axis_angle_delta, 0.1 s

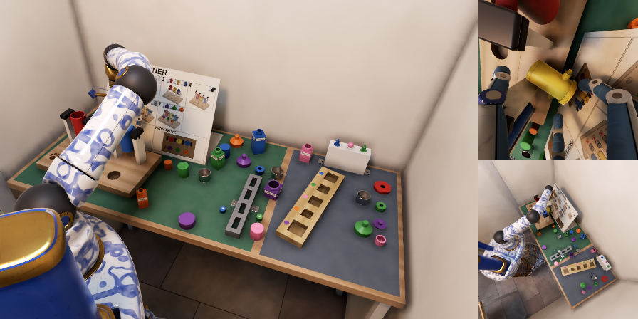R 556 -190 96, -10 11 -99, 57 -81 -15, 102, tips 0 -88 145, 39 22 147, -39 22 147. Base. Camera -513 -164 838, 69 -31 -66, -37 -93 5

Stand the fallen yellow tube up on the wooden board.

position: -0.1 0.2 -1.0; rotation: -0.85 -0.52 0.00 0.6; gripper: 10.3; thumb: 0.0 0.0 0.0; index: 0.0 0.0 0.0; middle: 0.0 0.0 0.0
base: 0.0 0.0 0.0
